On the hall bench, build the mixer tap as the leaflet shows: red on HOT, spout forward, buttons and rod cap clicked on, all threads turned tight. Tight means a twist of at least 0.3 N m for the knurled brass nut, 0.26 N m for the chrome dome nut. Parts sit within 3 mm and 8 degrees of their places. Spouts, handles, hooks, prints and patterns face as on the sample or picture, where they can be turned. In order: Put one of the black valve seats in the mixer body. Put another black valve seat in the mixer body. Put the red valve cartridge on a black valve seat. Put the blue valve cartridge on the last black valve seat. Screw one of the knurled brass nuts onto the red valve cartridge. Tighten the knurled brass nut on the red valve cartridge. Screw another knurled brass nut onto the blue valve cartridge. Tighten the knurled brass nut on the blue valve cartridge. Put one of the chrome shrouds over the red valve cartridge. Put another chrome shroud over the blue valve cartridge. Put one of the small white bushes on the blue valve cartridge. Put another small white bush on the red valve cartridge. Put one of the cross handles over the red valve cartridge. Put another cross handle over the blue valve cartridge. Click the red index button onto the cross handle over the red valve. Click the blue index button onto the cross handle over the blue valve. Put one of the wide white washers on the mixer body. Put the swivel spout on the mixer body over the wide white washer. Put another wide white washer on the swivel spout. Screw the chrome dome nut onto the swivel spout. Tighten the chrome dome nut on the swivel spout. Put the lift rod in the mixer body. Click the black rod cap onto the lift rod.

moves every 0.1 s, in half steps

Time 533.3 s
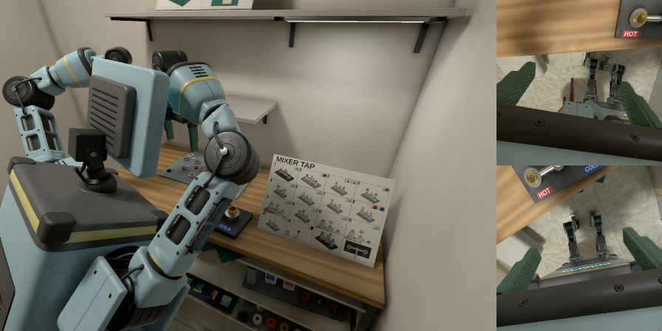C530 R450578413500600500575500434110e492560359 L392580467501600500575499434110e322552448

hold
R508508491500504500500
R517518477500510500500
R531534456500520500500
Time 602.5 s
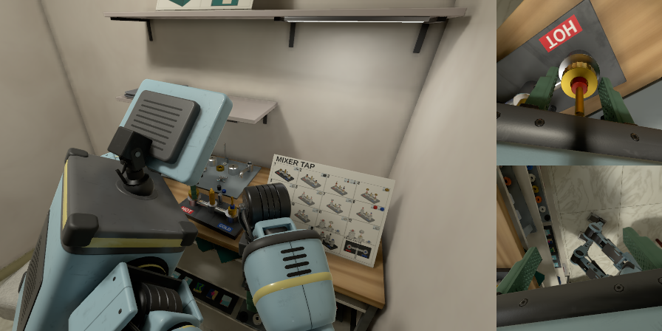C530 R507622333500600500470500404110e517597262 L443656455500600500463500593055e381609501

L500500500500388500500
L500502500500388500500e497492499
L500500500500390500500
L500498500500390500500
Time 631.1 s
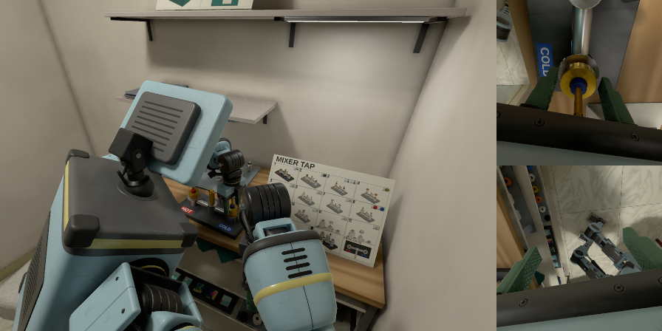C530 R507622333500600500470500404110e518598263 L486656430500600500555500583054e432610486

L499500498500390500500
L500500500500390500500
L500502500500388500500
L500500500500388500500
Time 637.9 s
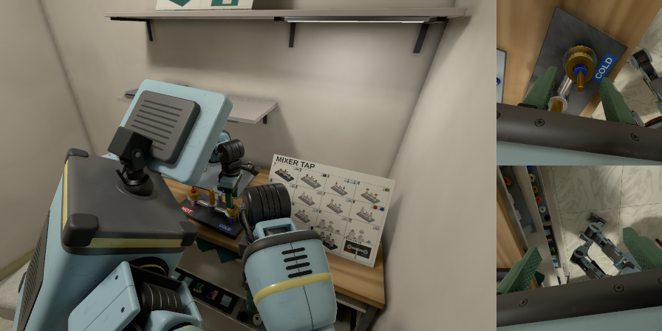C530 R507622333500600500470500404110e518598263 L486645430500600501472501404057e433608485

L498446501500498500500e495450493
L491462511500492500500
L482478524500484500500
L472490541500474500500
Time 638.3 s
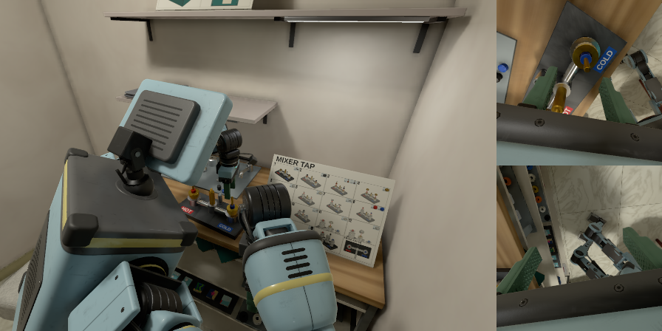C530 R507622333500600500470500404110e518598263 L483638434500600501480501402057e430601486

L464498554500466500514
L464508561500462500500
L467516561500462500500
L472524562500464500500
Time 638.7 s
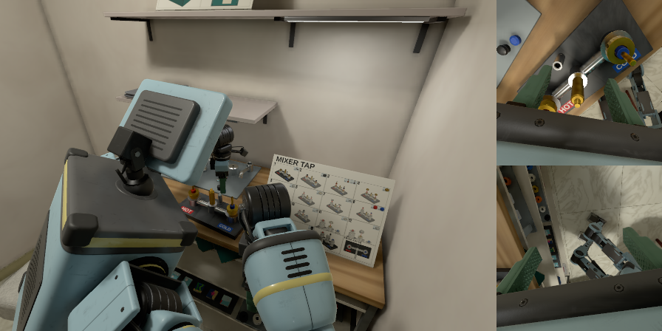C530 R507622333500600500470500404110e518598263 L476639445500600501505501400071e418603493

L475528563500464500500
L476534565500462500500e444514521
L479536565500462500500
L480536567500462500500
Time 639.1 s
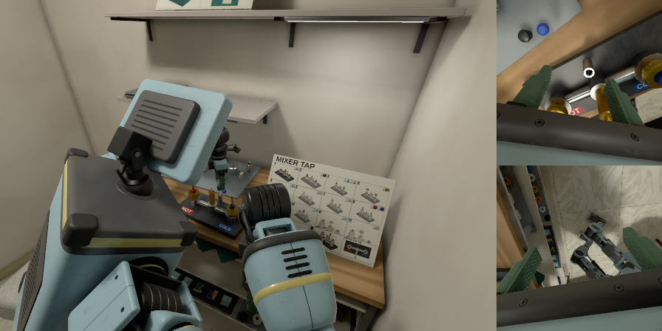C530 R507622333500600500470500404110e518598263 L471647461500600500535500406071e406606498

L481536568500462500500
L481536571500464500500
L481534576500464500500
L481532578500462500500
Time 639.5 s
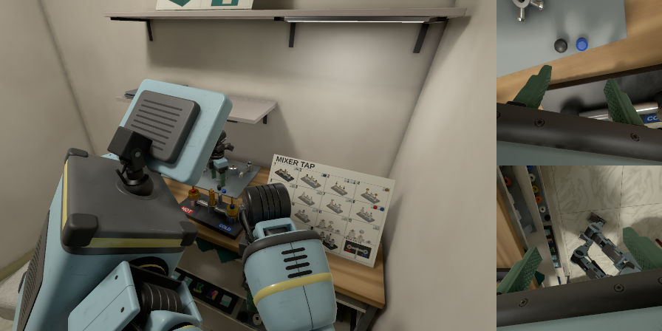C530 R507622333500600500470500404110e518598263 L467655477500600500560500420071e395611501

L481528583500462500500
L480524588500464500500e461502503
L478518592500464500500e462500502
L477510598503462501500
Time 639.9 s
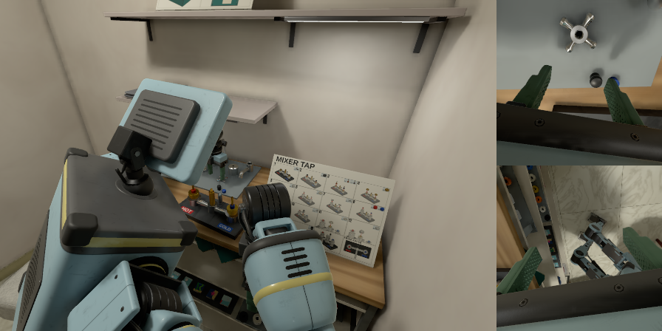C530 R507622333500600500470500404110e518598263 L462659496500600500580500440071e386613501

L475506602501462502500
L477496605500464500500
L476490606502466499500
L477486605502468499500
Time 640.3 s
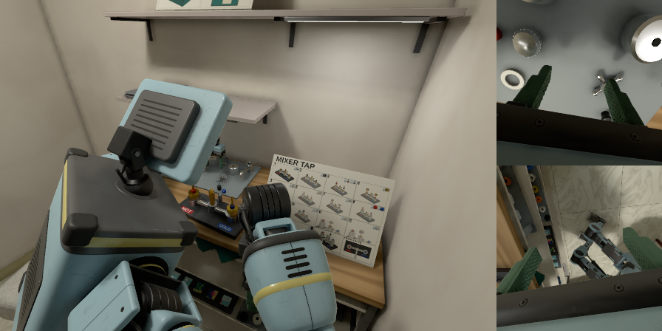C530 R507622333500600500470500404110e518598263 L457658519500600500593500463071e382614501

L477486605500468500500
L478490602500468500500
L477496598503472501500
L481502578503478501500
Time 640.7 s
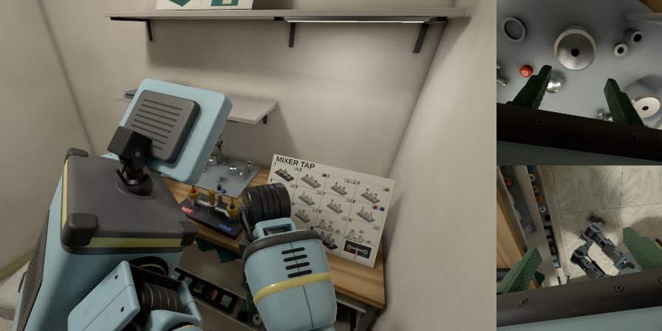C530 R507622333500600500470500404110e518598263 L452657540500600500599500485071e385613501

L488506554502484499500e517490500
L496506527e513496501
Le503496501
L500500500501500502500
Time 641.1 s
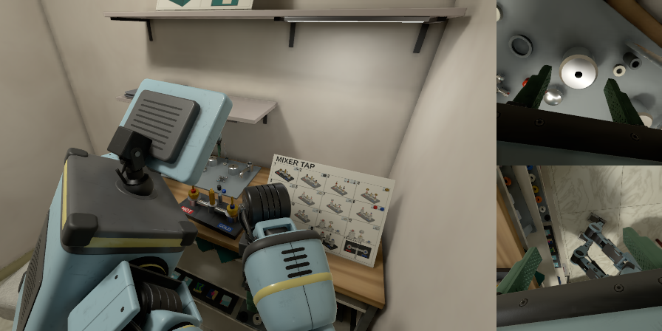C530 R507622333500600500470500404110e518598263 L451658545500600500599500489071e388612501

hold
hold
L502516499
L502532499
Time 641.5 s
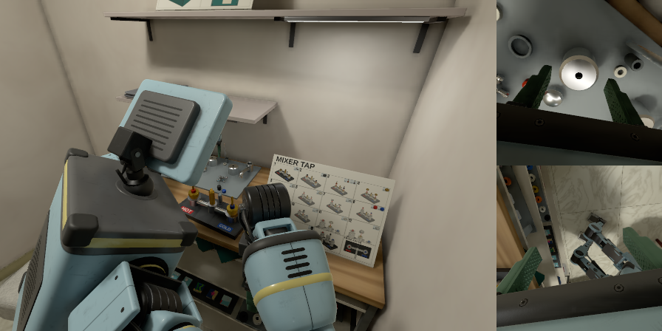C530 R507622333500600500470500404110e518598263 L451659545500600501599500490071e388612501

L500538500
L500534500
L500530500
L500526500
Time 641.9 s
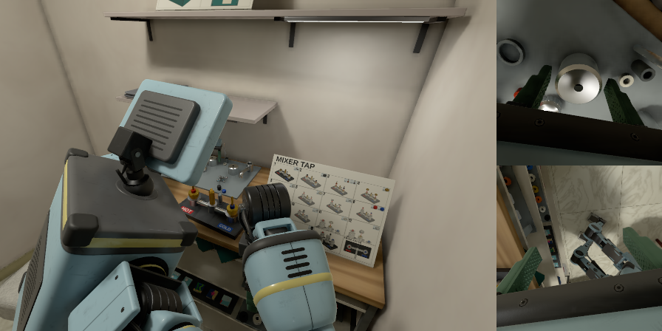C530 R507622333500600500470500404110e518598263 L451667545499600500599501490071e387615501

L500516500
hold
hold
L500500500500500500479
hold
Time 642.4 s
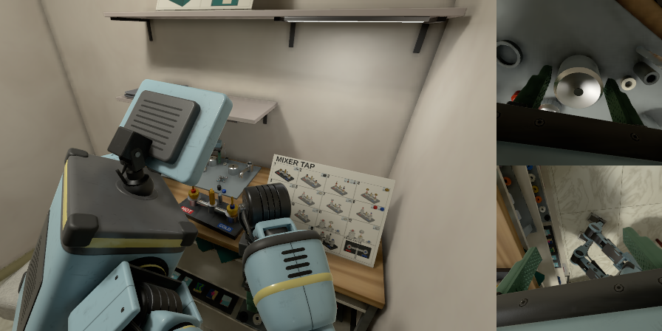C530 R507622333500600500470500404110e518598263 L451668545500600500599500490063e387616501

hold
hold
L500496500
L500486500
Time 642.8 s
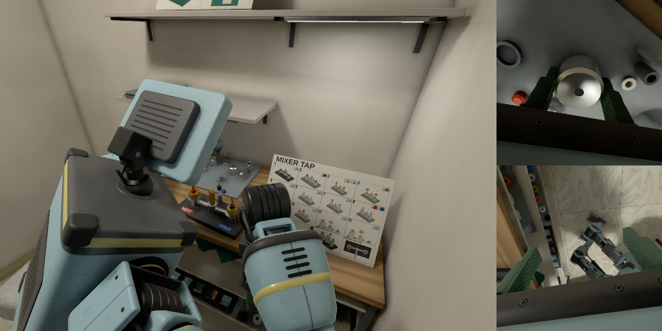C530 R507622333500600500470500404110e518598263 L451668545499600500599501490054e387616501

L500472500500500500495
L500466500
L500466500
L500478500
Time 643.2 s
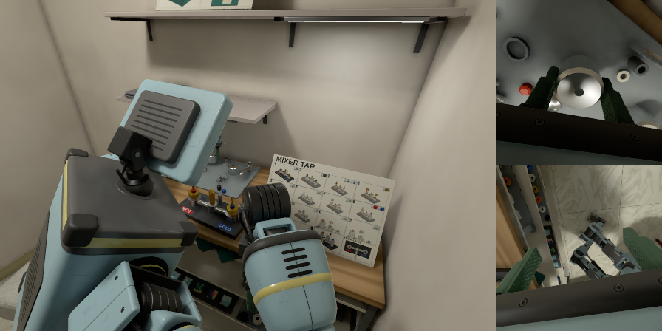C530 R507622333500600500470500404110e518598263 L451661545500600500599501490054e388614501

hold
hold
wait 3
L499492481
L497484456
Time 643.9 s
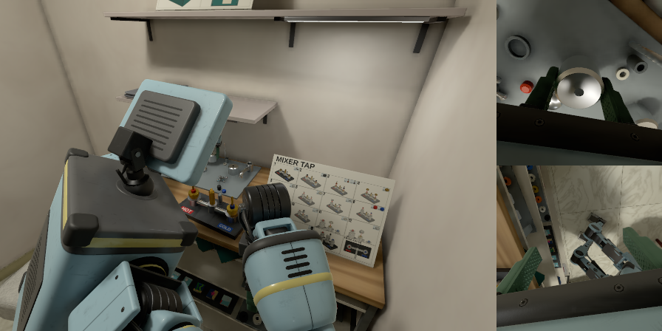C530 R507622333500600500470500404110e518598263 L451661544499600500599501490054e387614501

L495480428
L490484407
L487496395
L486506391
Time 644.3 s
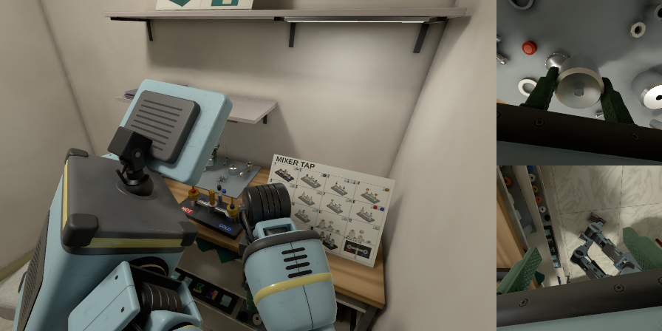C530 R507622333500600500470500404110e518598263 L449658526500600501599500490054e376614501

L487508388
L485504389
L485492389
L487480393
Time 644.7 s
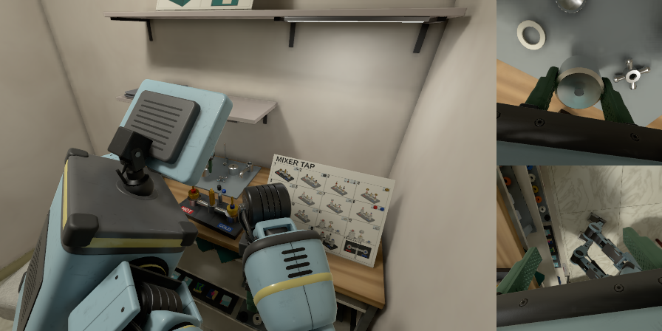C530 R507622333500600500470500404110e518598263 L446659502500600501599500490054e369615500

L489464399499500498500e496482501
L490450403
L492434411
L495426419
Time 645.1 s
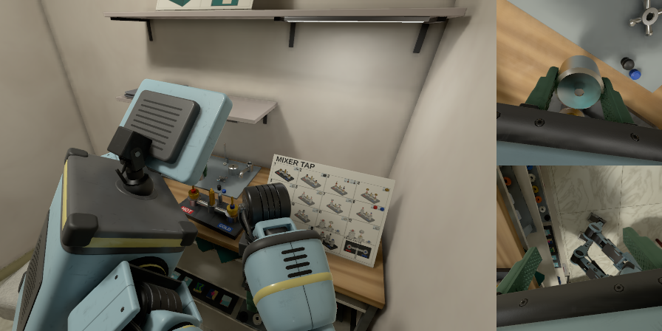C530 R507622333500600500470500404110e518598263 L444649481501600501599499490054e370611500

L499424423
L499430423
L500448425
L500470430e541468496
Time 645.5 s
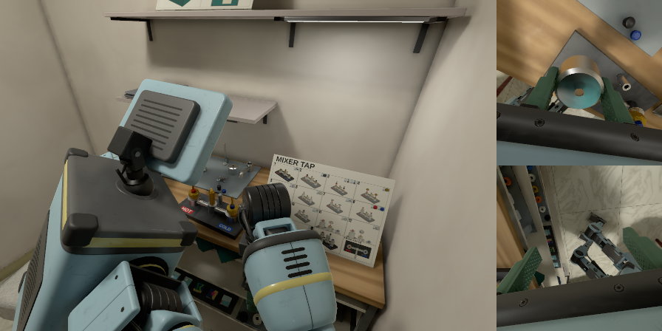C530 R507622333500600500470500404110e518598263 L443635465501600501599499490054e378605500

L500490440
L501502451
L501504473
hold
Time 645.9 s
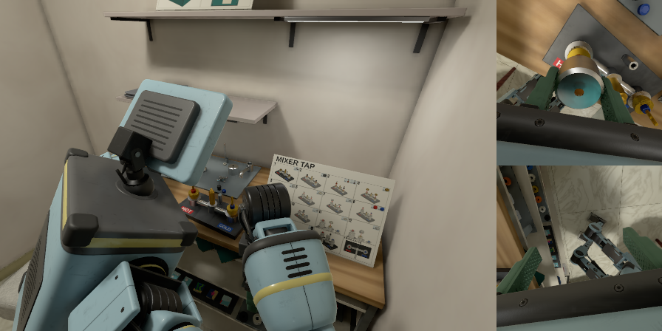C530 R507622333500600500470500404110e518598263 L443634455501600501599499490054e384601500

L500498500
L500498500
L500500500
L500512500
L500526500
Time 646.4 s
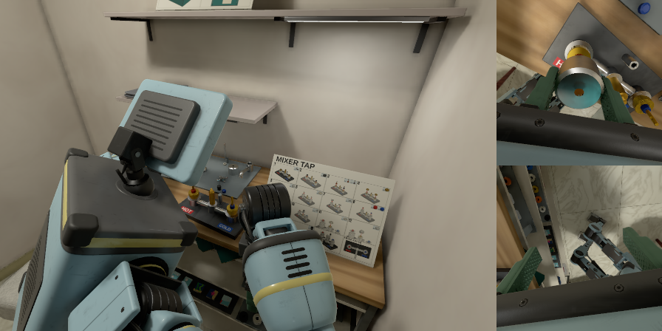C530 R507622333500600500470500404110e518598263 L443635455501600501599499490054e384602500

L500536500
L500542500
L500542500
L500536500
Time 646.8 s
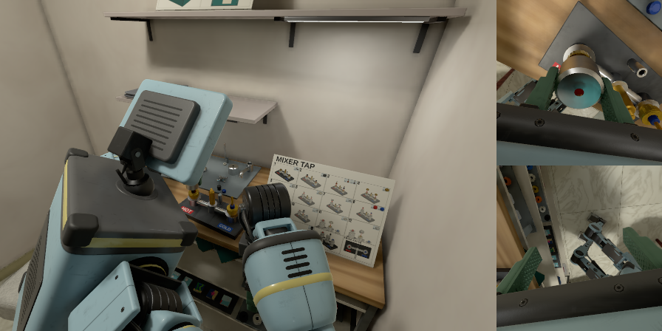C530 R507622333500600500470500404110e518598263 L443643455501600501599500490054e383606501

L500526500
L500518500
L500520500e499502498
L500526500e497504499
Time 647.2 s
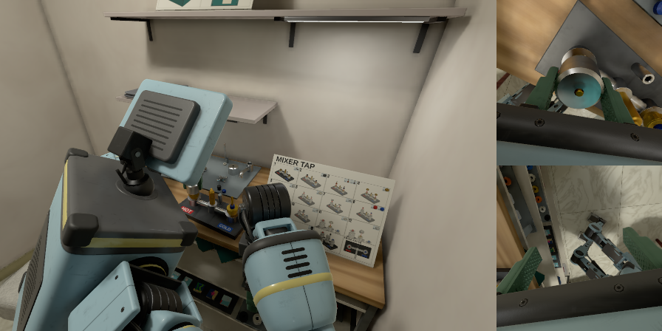C530 R507622333500600500470500404110e518598263 L443649455501600501599499490054e382608501

L500532500
L500532500
L500526500
L500518500
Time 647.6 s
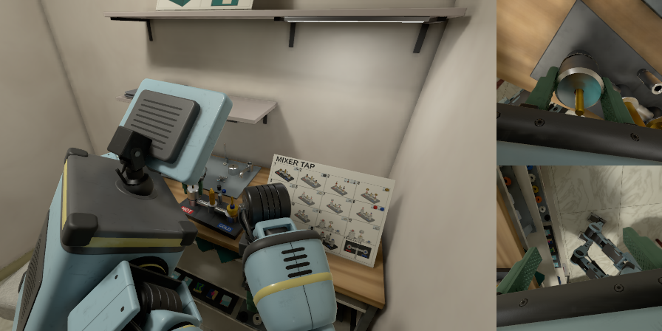C530 R507622333500600500470500404110e518598263 L443655455501600501599500490054e382610501

hold
L500506500
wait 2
L500504500
L500502500500500500514
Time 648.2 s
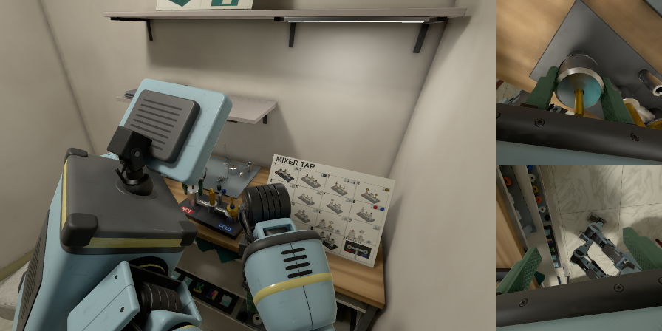C530 R507622333500600500470500404110e518598263 L443656455500600501599500490056e382611501

hold
hold
hold
L500496500
L500480500
